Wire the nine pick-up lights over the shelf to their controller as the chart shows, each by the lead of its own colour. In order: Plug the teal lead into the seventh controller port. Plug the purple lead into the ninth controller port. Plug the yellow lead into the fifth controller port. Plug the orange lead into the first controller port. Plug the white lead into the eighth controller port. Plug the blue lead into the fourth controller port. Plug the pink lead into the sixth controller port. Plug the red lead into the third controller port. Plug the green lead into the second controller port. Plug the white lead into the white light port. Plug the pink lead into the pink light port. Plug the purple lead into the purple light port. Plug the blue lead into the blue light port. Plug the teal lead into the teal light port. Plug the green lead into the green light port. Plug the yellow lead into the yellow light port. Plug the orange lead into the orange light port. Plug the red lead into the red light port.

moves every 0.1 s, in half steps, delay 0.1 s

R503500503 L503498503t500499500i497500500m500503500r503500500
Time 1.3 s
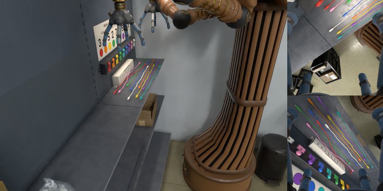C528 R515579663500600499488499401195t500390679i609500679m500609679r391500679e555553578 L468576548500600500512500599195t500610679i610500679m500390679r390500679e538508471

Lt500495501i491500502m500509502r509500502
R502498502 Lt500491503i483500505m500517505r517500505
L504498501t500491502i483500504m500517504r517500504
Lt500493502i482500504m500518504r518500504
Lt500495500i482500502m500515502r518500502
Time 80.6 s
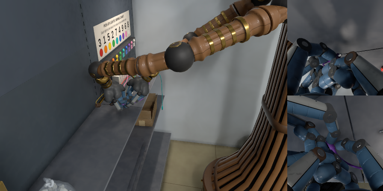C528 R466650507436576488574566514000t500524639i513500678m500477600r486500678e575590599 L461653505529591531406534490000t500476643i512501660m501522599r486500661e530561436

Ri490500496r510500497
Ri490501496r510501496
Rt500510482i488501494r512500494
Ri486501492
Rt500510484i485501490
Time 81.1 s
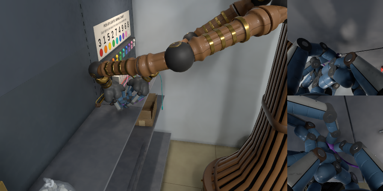C528 R466650507436576487574566514000t500524639i509500678m500478601r488501679e575590599 L461653505529591531406534490000t500476643i512502660m501521600r486500661e530561436

Ri485500490
hold
hold
hold
Lt500495494i502500500r498500500
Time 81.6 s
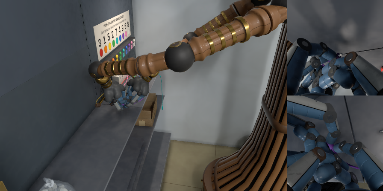C528 R466650507436576488574565514000t500525640i508500677m500477600r487501680e575590599 L461653505529591531406534490000t500476643i512502660m501521600r486500661e530561436

Lt500495494
Li503499501r497500501
Li504499503r496500503
Li504499503r496500503
Lt500495494i504500503r496500503
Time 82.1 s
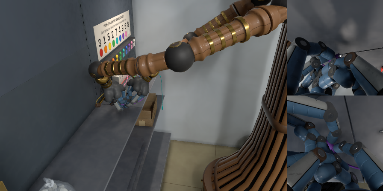C528 R466650507436576488574566514000t500525640i508500677m500478601r487501680e575590599 L461653505529591531406534490000t500476643i516501661m501521600r483500662e530561436

Li504500503r496500503
Li504500503r496500503
Li504499502r495500502
Lt500495494i505499503r495500503
Lt500495494i505500503r495500503
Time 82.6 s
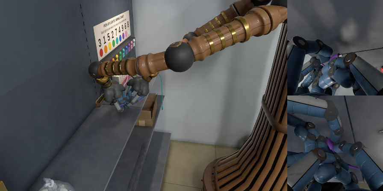C528 R466650507436576488574566514000t500525640i508500677m500478601r487501680e575590599 L461653505529591531406534490000t500476644i522500665m501521600r476500667e530561436

Li505500503r495500503
R504496501 L505494502i505500503r495500503
R513478502 L499478496i505500503r495500503
R525454504501500502500 L493458486499498503500i505500502r495500502
R531432504499502504500 L488446468498490501500t500495494i505500502r495500502e498472482
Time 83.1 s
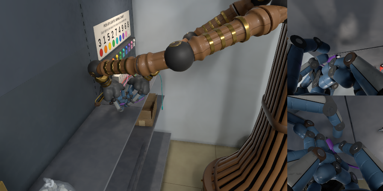C528 R468645507435575487574566514000t500524640i508500677m500478601r487501680e575590601 L460649504529591531406533490000t500476644i530500670m501521600r468500672e530559434

R532416501496502508500 L487444454499482498500i505500502r495500502e500472472
R532406499496502512500 L489454447499474498500i505500502r495500502e507480461
R531402497494502513500 L492470443497468499500i505500502r495500502e513488455
R528402496494502513500 L496478442497468499500t500495492i505500502r495500502e515492454
R528402496495502515500 L496480444497468499500t500495491i505500502r495500502
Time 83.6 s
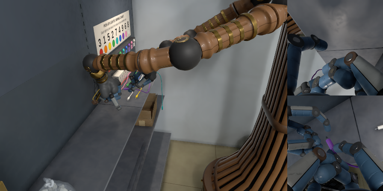C528 R476620506428567485567574510000t500525640i508500677m500477600r487501680e575587608 L456638489521591535412533466000t500476646i537500673m501522598r461500675e534553418

R528402496495502515500 L497480446497468499500i505500502r495500502
R528400496495504515500 L495478446497468499500t500495491i505500502m499500503r495500502
R528398496495504515500 L497480450497472499500t500495491i505500501r495500501
R530400495495502515500 L498482458499476498500i505500502r495500502e511492477
R529400498495502515500 L497486469499480498500i505500502m500500503r495500502e506494487
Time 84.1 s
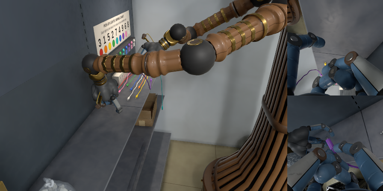C528 R483596504419557484557582505000t500525640i508500677m500477600r487501680e574584610 L454634476512592538425533443000t500476642i544500676m500521598r454500677e539552407

R529400498493502515500 L501490478499486498500t500495491i505500501r495500501e505494492
R530402495493502515500 Li505500501m500500503r495500500e499498503
R528400496495504515500 L504496499498498501500i505500501r496500500
R528402496495504515500 Lt500495491i505500501r496500501
R530402495495502515500 Lt500496493i504500501
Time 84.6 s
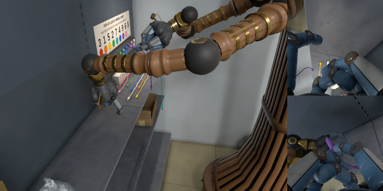C528 R490568503412544483545589499000t500525639i508500677m500478600r487501680e570577610 L453633472510592538430534437000t500476640i552500678m500521596r447500678e541550402

R530402495495502515500e482472485 L503498501
R528402496495502515500 Lt500496492m500500503
R530402495495502515500 Lt500496491
R528402496495504515500 Lt500496492
R528406496495504515500 Lt500496492
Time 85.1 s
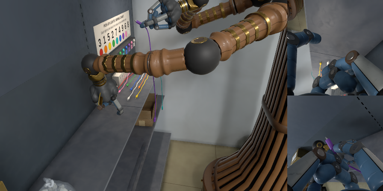C528 R498540501407531483533594494000t500525640i508500677m500477599r487501680e564567606 L453633471510592538430534437000t500476639i554500679m500521595r445500679e541550402

R526414497495502515500 Lt500496494
R523430498496502512500
R518452502496502508500 Lt500496493
R512490515498500501500 Lt500496491
R507530531501500496500 Lt500496493m500499504
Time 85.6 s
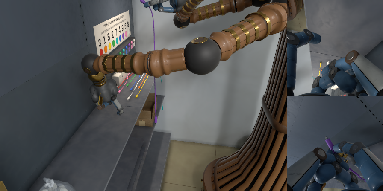C528 R503523501404522483524597490000t500525640i508500677m500477600r487501680e560558603 L453633471510592538430534437000t500476638i554500679m500521594r445500679e541550402

R507558549503500490500 Lt500496492
R509570559503500486500 Lt500496494
R510576562503500486500
R509580560503500486500 Lt500496492
R510580562503500484500e550558554 Lm500500504
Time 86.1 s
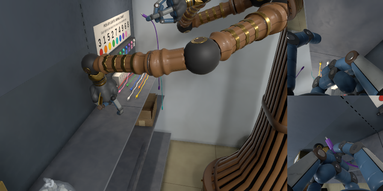C528 R504541514407532484533594492000t500525640i508500677m500477600r487501680e567568614 L453633472510592538430533437000t500476639i554500679m500520594r445500679e541550402

R509580565505500483500e554556555 Lt500496493m500500504
R510576567503500486500 Lt500496493
R509574571503502486500
R511570577503502486500
R512566581503504486500
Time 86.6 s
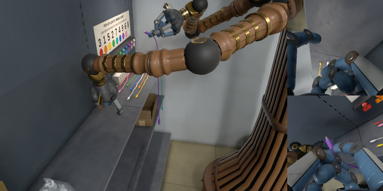C528 R507565535412546486547588495000t500525639i508500677m500477600r487501680e587584634 L453633471510592538430533437000t500476638i554500679m500520594r445500679e541550402

R512562581502504489500 Lt500496492
R513558583503506490500 Lt500496494
R515554586503506490500e577530546 Lt500496493
R514552591503506490500e578526544
R515548593504508492500e578520544 Lt500496493
